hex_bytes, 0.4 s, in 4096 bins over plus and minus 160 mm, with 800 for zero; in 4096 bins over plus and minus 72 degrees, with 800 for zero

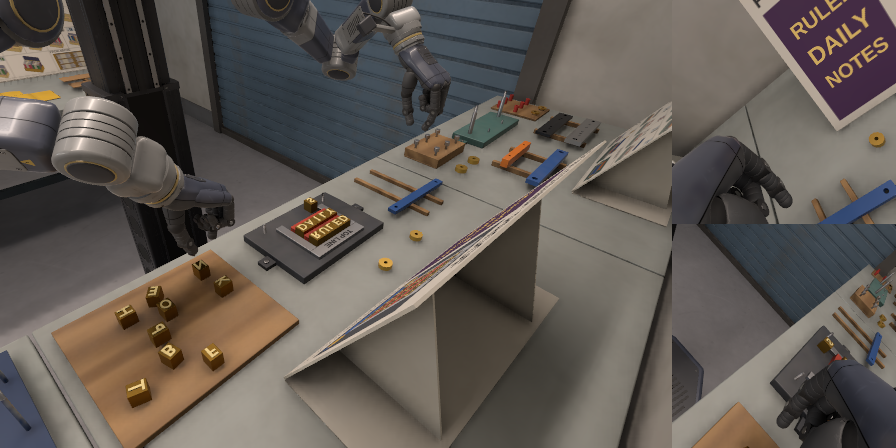R -188 378 464, 1 100 0, 46 -1 89, 15, tips 15 26 124, 15 68 125, 7 43 74, -10 40 66, -22 39 60. L 179 281 744, 0 100 0, -74 0 67, 10, tips 15 -29 124, 15 -64 125, 6 -43 74, -10 -40 66, -21 -39 60. Base. Camera 1305, 3 59 81, 100 -5 0

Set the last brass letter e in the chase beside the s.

90F48787E7F58034DCD8A8008008008008008008008008008008008008008008008047FF7FF800800800E68800800800800800800800800800800800800800800800800800800
